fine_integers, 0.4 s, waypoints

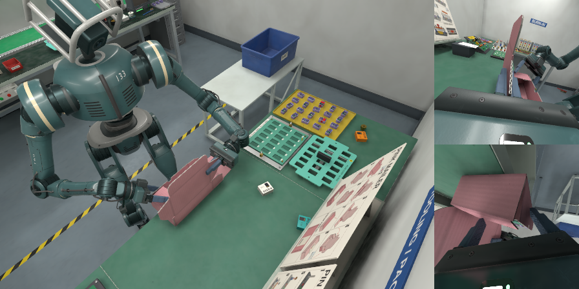R 385 12 865, 28 78 -56, -88 -2 -47, 95. L 445 185 951, 27 -96 0, -96 -27 3, 2. Base. Camera 991 -72 1755, -58 33 -74, 55 84 -6
38491,1236,86480,-17376,13386,3587,9546,44546,18495,95133,14225,-10447,13846,240,0,0,0

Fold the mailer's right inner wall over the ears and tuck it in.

37737,-746,84827,-21064,10661,872,9523,44432,18532,94159,14287,-10253,13640,0,-1,-12,-4
